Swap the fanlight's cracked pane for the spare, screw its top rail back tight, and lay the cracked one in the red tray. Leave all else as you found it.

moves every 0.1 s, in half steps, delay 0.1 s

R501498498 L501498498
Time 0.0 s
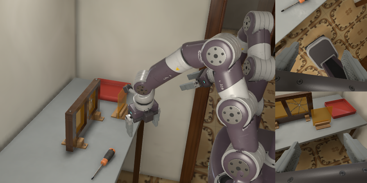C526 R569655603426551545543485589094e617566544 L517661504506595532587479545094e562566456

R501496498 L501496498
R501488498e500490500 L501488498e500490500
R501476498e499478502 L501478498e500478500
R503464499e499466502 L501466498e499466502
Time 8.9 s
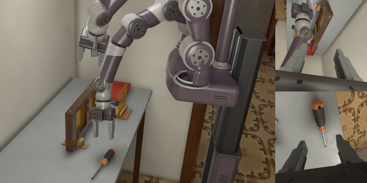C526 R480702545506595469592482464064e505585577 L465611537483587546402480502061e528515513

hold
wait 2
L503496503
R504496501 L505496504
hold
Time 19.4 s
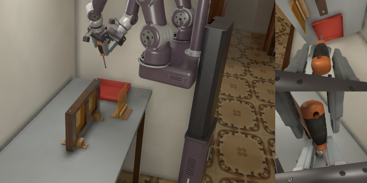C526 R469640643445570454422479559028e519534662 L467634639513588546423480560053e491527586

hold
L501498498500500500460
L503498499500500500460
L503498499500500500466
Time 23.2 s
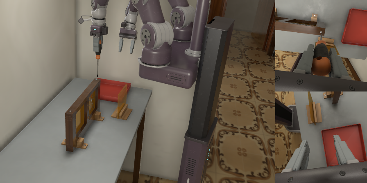C526 R497655692491590458402500521055e524542691 L461639644500600500537500593034e493534603

L498514495502536501500
L499514496502516501500
L501510496
L501506498
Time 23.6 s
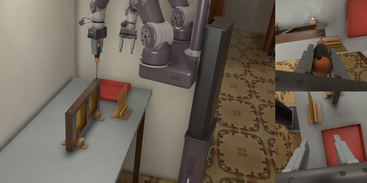C526 R497655692491590458402500521055e524542691 L460641644500600500552500585034e492536603

hold
hold
L501506496
hold
L501506496500496500500
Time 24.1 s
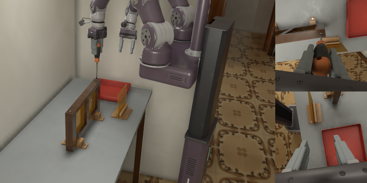C526 R497655692491590458402500521055e524542691 L460641644500600500552500585034e491536604

L501504496500476500500
L501502496500450500500
L501502496500420500500
L504502495500396500500
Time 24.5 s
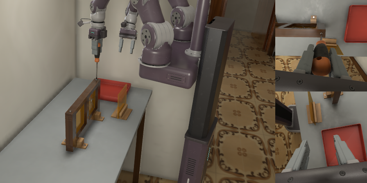C526 R497655692491590458402500521055e524542691 L460641643500600500522500598034e491536604

L504502495500384500500
L503502497502382501500
L503502497503380499500
L503502497503380499500
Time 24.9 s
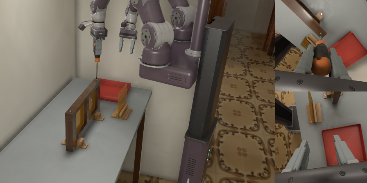C526 R497655692491590458402500521055e524542691 L461641643499600500442500581034e492536603

L503502499501382498500
L503502499500382500500
L503502499502380501500
L503502499502382501500
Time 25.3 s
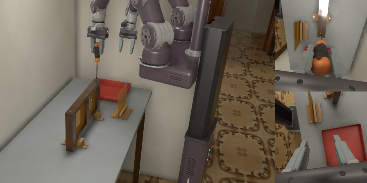C526 R497655692491590458402500521055e524542691 L461641643500600499401500511034e492536603

L503502499502382501500
L500502500502382501500
L500502500502380501500
L500502500502382501500
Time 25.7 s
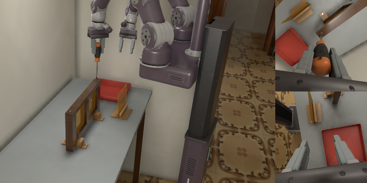C526 R497655692491590458402500521055e524542691 L461641644500600499426500432034e492536604

L500502500502382501500
L500502500502382501500
L499502497502380501500
L499502497502380501500
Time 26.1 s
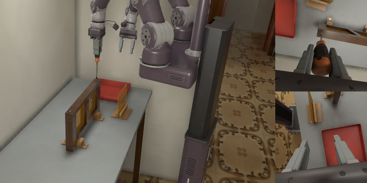C526 R497655692491590458402500521055e524542691 L461641644501600500502500400034e492536604

L499502497499380502500
L499502497499382502500
L499502497499382502500
L499502496502382501500
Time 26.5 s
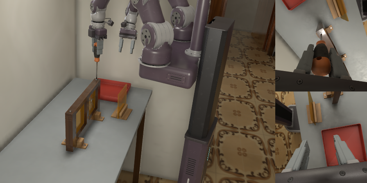C526 R497655692491590458402500521055e524542691 L461641644501600500576499436034e492537604

L499502496502382501500
L499502496500384500500
L499502496500396500500
L499502496500416500500
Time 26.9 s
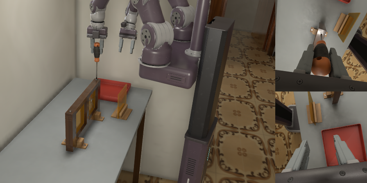C526 R497655692491590458402500521055e524542691 L460641644501600500599499511034e492537603

L501502496499450502500
L501502496499480502500
hold
hold
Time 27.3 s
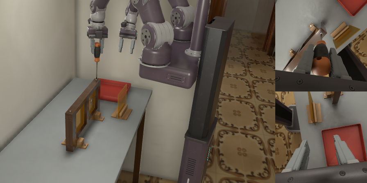C526 R497655692491590458402500521055e524542691 L460641644500600500595500532034e492536603

L501496496500524500500
L501490496500552500500
L503490497500582500500
L503492499499606502500
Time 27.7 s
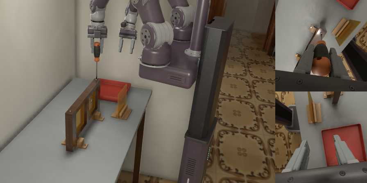C526 R497655692491590458402500521055e524542691 L460640644500600500599500488034e492536603

L504496499500618500500
L503498497500620500500
L503498497500620500500
L503498497500620500500
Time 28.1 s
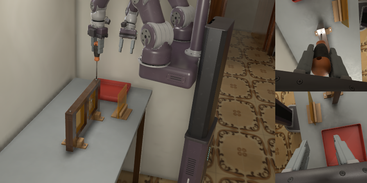C526 R497655692491590458402500521055e524542691 L461640644500600500563500422034e492536603

L503498497500620500500
L504498495500620500500
L504498495500620500500
L501498496500620500500
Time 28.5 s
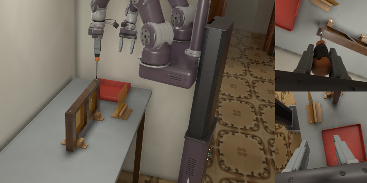C526 R497655692491590458402500521055e524542691 L461640644500600500480500402034e493536603

L501498496500620500500
Re501502498 L502498494500622500500e496496505
L502498494500620500500
L499498496499622502500
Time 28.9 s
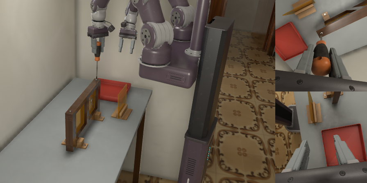C526 R497655692491590458402500521055e524542691 L461640644500600500412500452034e492535603

L499498496499622502500
L499498496500622500500
L499498496500620500500
L499498496500620500500
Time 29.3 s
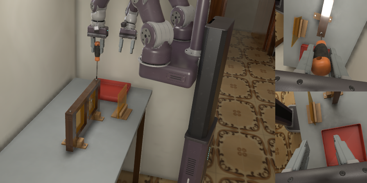C526 R497655692491590458402500521055e524542691 L461640643500600500407500538034e492535603

R501498496 L499496496500620500500
L499498496502618501500
L501502498502606501500
L501504498499582502500
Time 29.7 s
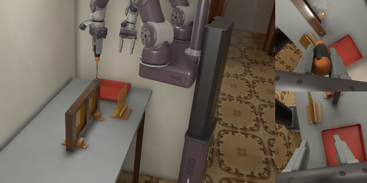C526 R497655692491590458402500521055e524542691 L461641643500600500472500596034e492535603

L501506498500526500500
L501506496500468500500
L503502497502422501500
L504502495502394501500
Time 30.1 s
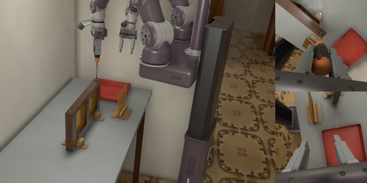C526 R497655692491590458402500521055e524542691 L461641643500600500455500589034e492536603

L503502497501380498500
L503502499501378498500
L503502499501378498500
L503502499502378501500
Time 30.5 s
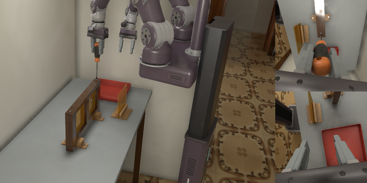C526 R497655692491590458402500521055e524542691 L461641643500600499403500524034e492536604

L503502499502376501500
L503502499502376501500
L501502498502376501500
L500502500502378501500
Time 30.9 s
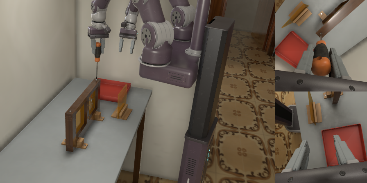C526 R497655692491590458402500521055e524542691 L461641644500600499420500440034e492536604

L500502500502378501500
L500502500502378501500
L498502499502376501500
L499502497502376501500
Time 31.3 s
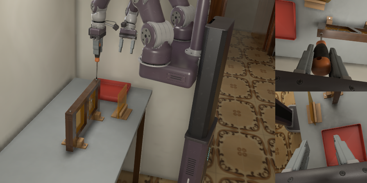C526 R497655692491590458402500521055e524542691 L461641644501600499506499400034e492536604

L499502497502378501500
L499502497502378501500
L499502497500376500500
L499502497500376500500
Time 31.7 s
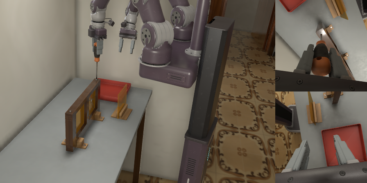C526 R497655692491590458402500521055e524542691 L461641644501600500574499433034e492536604

L499502496500378500500
L499502496500380500500
L500502494499392502500
L500502494499412502500
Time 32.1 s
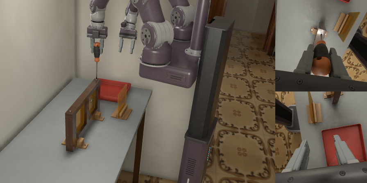C526 R497655692491590458402500521055e524542691 L460641644500600500600500510034e492536603

L501502496500448500500
L501502496500480500500
hold
hold
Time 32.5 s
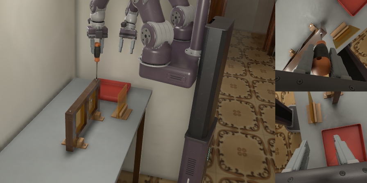C526 R497655692491590458402500521055e524542691 L460641644500600500595500532034e492536603

L501496496500522500500
L501490496500552500500
L501490496500584500500
L503494497500606500500
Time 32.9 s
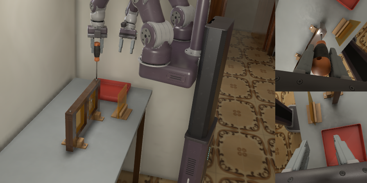C526 R497655692491590458402500521055e524542691 L460640644500600500600500498034e492536603

L505496498500618500500
L504498499500620500500
L503498499500620500500
L503498497500620500500
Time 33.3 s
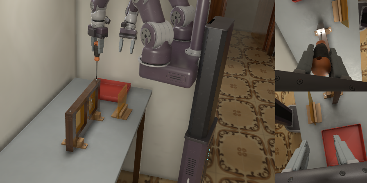C526 R497655692491590458402500521055e524542691 L461640644500600500563500422034e492536603

L501498496500620500500
L504498495500620500500
L504498495500620500500
L501498496500622500500
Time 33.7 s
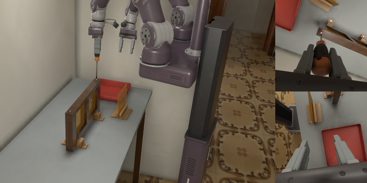C526 R497655692491590458402500521055e524542691 L461640644500600500481500402034e493536603

L501498496500622500500
L501498496500620500500
L502498494500620500500
L500496494500622500500
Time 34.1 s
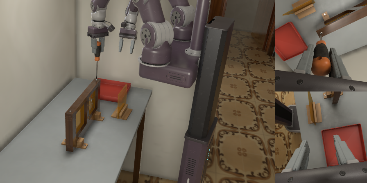C526 R497655692491590458402500521055e524542691 L461640644500600500412500452034e492536603

L499496496500622500500
L499498496500622500500
L501498496501622503500
L499498496502620501500
